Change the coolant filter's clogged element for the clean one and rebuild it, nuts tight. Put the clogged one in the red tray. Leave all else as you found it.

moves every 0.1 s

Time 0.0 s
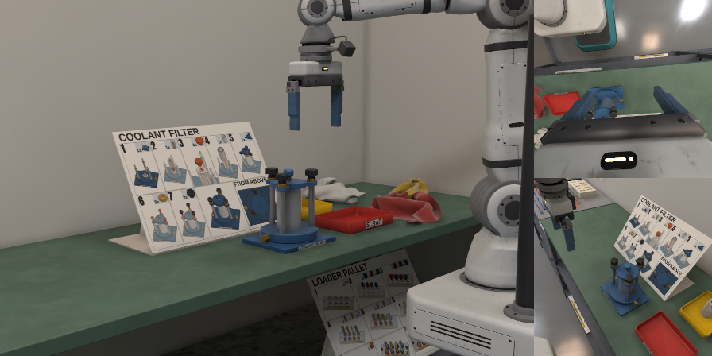C509 R525526589500600501427501431110e618467589

R500500500500500500492
R497500506500508500500
R492501516499519500478
R485503530499535500500
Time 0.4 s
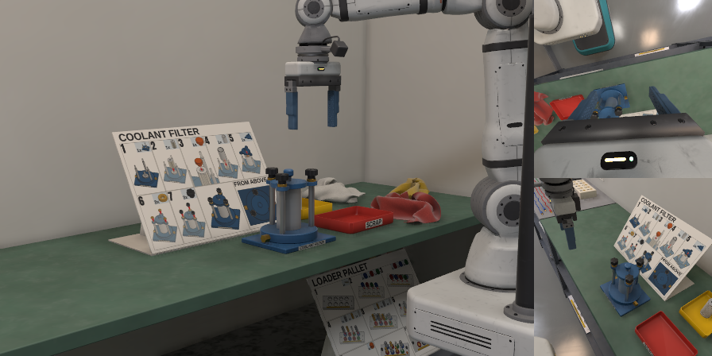C509 R523526593500600500416500445088e616467589

R480507541499548499476
R477510547500556499500
R477514549501558500477
R478519547501559500500
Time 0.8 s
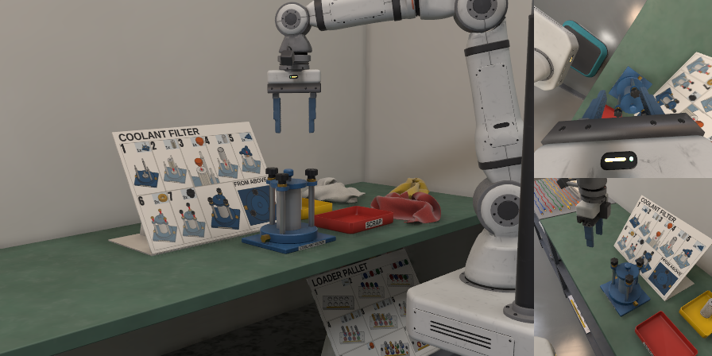C509 R514531612500600500402500520056e606468592

R480525544501559500486
R484528533500551500500
R491527520501539500500
R497518508501524500500
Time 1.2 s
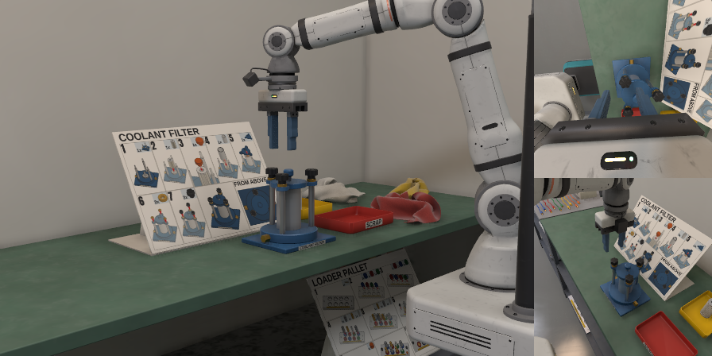C509 R508542624500600500435500576046e597470597

R499508502
R499502501500502500500
R500500500500500500500
hold
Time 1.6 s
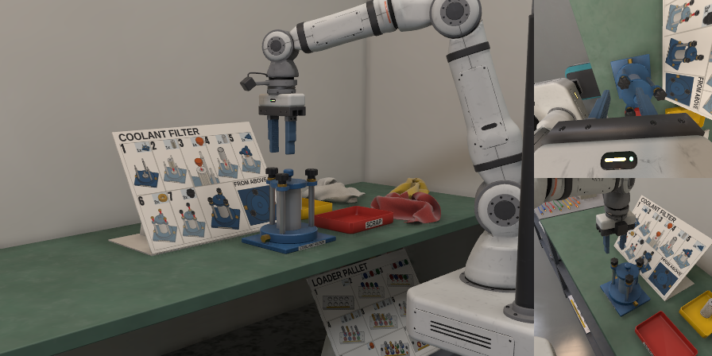C509 R508543624500600500439500579046e596471597

R501499499500500500497
R501506500500499500500
R500515501500497500492
R500526501500494500500
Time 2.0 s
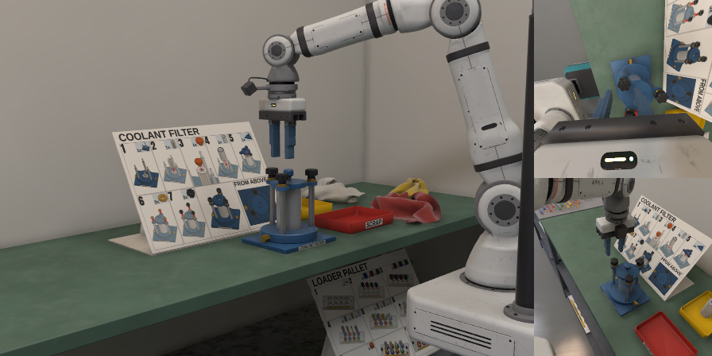C509 R508547625500600500437500577038e595471597

R500532501500493500500
R500530501500494500500
R500522501
R500513500
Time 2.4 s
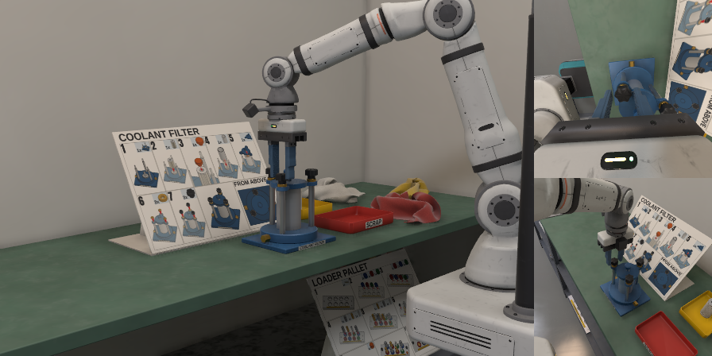C509 R508558625501600500431501573038e593472598

hold
hold
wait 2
R500500500500499500479
hold
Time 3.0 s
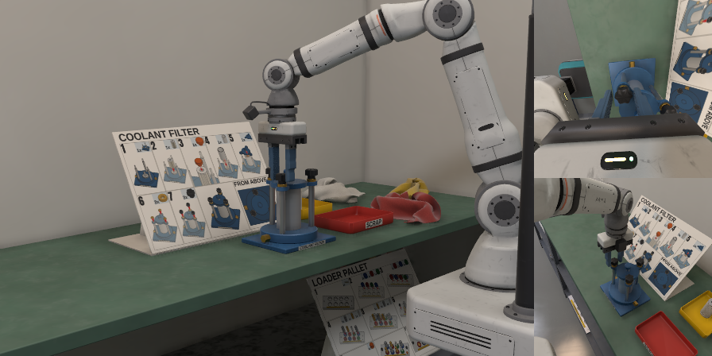C509 R508558625500600500431500573038e592472598

R500500500500495500500
R500500500500476501500
R500500500500456501500
R501500499500444501500
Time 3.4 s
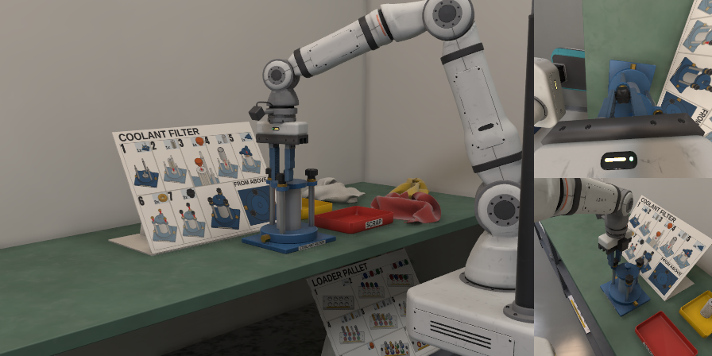C509 R508558625500600500412500548025e592472598

R501500499500441501500
R501500499500441501491
R501500499500441501500
R501500499500441501500
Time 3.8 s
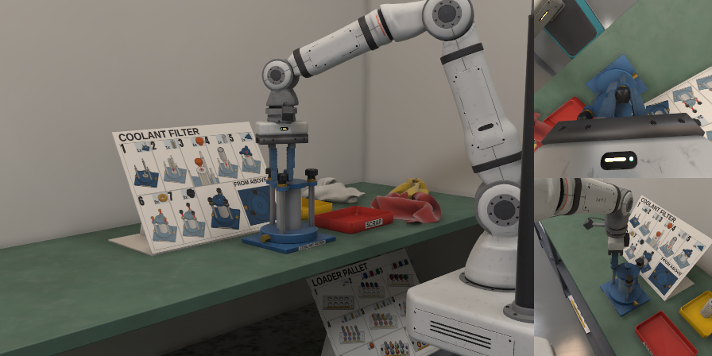C509 R508558625500600500405501468025e592472598

R501500499500441501500
R501500499499441501500
R501500499499441501500
R501500499499441501500
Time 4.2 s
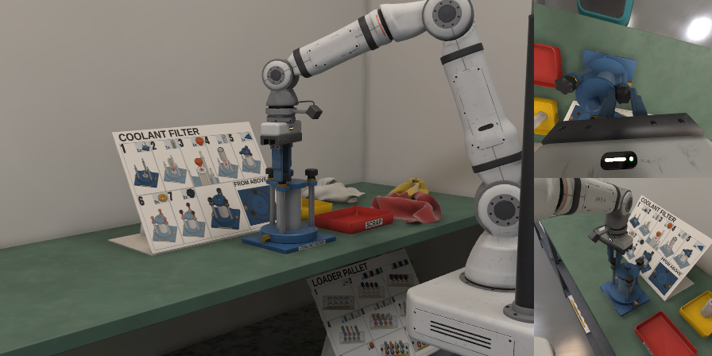C509 R508558625501600501460501408025e592472598

R501500499499441501500
R501499499499441501500
R501499499499441501500
R501499500499441501500
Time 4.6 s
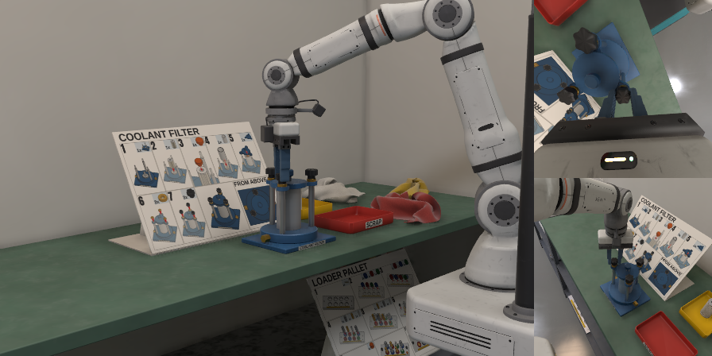C509 R508558625500600501541501409025e592472598

R501499500499441501500
R501499500499441501500
R501499500499441501500
R501499500499441501500
